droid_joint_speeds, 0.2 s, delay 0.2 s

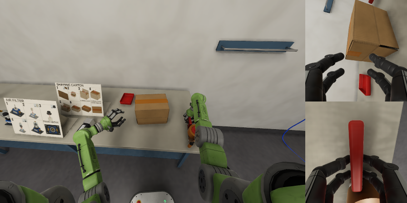R joints 16 25 46 18 35 -109 115, 611 -346 49, 0 0 -100, -10 -99 0, 15, tips 18 -15 145, 18 16 146, -18 15 146, -18 -15 146. L joints 28 -4 20 89 103 -92 -33, 587 193 189, 69 -71 -18, -26 -1 -97, 50, tips 18 33 147, 18 -32 146, -18 -33 146, -18 33 146. Torso joints 784. Base. Head -3 44. Camera 117 -5 774, 72 -4 -70, -5 -100 0

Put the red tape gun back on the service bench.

[0.00, 0.05, -0.10, -0.02, -0.03, 0.07, -0.04, 1.00, 0.000, 0.000, 0.000, 0.000, 0.000, 0.000, 0.000, 0.000, 0.000, 0.000, -0.002, 0.005, 0.00, 0.00, 0.00, 0.00, 0.00, 0.00, 0.00, 0.60, 0.000, 0.000, 0.000, 0.000, 0.000, 0.000, 0.000, 0.000, 0.000, 0.000, 0.000, 0.000, 0.000, 0.000, 0.000, 0.00, 0.00, 0.00]
